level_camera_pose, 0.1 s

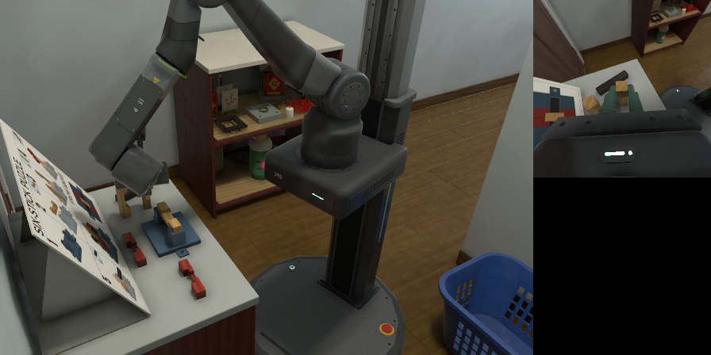R -272 647 956, -19 60 78, 97 -1 25, 18. Camera 738, 2 55 83, 100 -3 0
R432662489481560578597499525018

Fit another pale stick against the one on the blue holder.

R432661489482560578597500522000
